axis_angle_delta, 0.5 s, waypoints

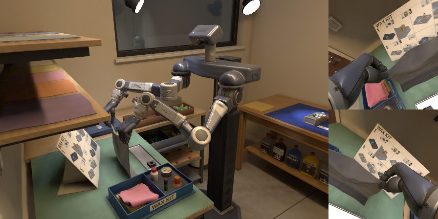R 582 -220 1030, -1 14 -99, 100 1 -1, 0, tips 16 39 126, 24 51 126, 9 52 128, -10 43 56, -22 41 51. L 586 19 1032, 0 -8 -100, -100 7 0, 0, tips 16 -41 125, 24 -53 126, 7 -47 126, -10 -43 56, -22 -41 51. Base. Camera 955 988 1576, -49 -80 -35, -85 53 -3

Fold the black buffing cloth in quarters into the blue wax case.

right position: 0.0 0.0 -0.2; rotation: -0.44 -0.90 0.06 0.1; thumb: 0.1 2.0 -0.7; index: -0.2 -0.9 -0.4; middle: -0.3 -1.3 -0.7; ring: 0.0 0.0 0.0; little: 0.1 -0.1 0.1
left position: 0.2 -0.1 -0.2; rotation: 0.35 0.88 0.31 0.4; thumb: 0.0 -1.8 -0.7; index: -0.2 1.0 -0.4; middle: -0.1 0.8 -0.5; ring: 0.0 0.0 0.0; little: 0.0 0.0 0.0
base: 0.0 0.0 0.0
